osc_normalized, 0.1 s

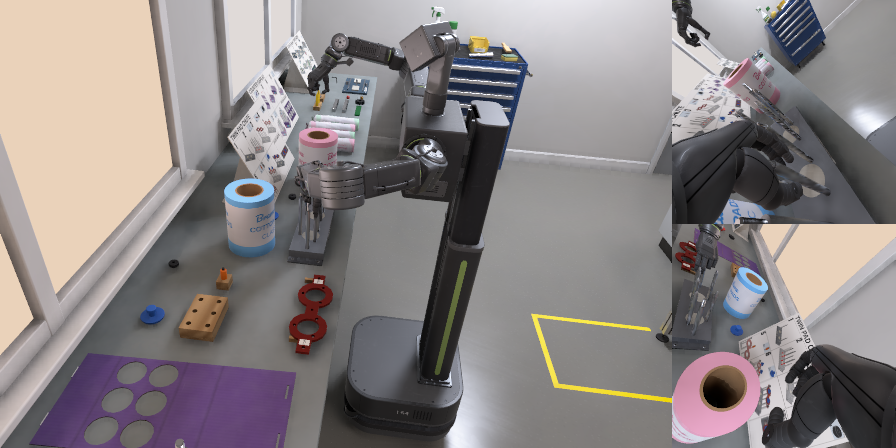R 444 -420 1135, 0 0 -100, 70 71 0, 20, tips 14 16 91, 14 61 91, 5 36 62, -9 33 56, -18 33 50. L 365 100 945, 0 0 -100, -9 100 0, 23, tips 13 -21 104, 20 -57 106, 6 -57 105, -8 -34 55, -18 -33 50. Base. Camera 191 1368 1735, 7 -83 -55, -99 -12 5

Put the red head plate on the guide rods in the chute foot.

[0.000, 0.000, 0.000, 0.000, 0.000, 0.000, 0.49, 0.000, 0.000, 0.000, 0.000, 0.000, 0.000, 0.000, 0.000, 0.000, 0.000, 0.000, 0.000, 0.000, 0.000, 0.000, 0.000, 0.000, 0.096, 0.000, 0.000, 0.000, 0.42, 0.000, 0.000, 0.000, 0.000, 0.000, 0.000, 0.000, 0.000, 0.000, 0.000, 0.000, 0.000, 0.000, 0.000, 0.000, 0.000, 0.000, 0.000]
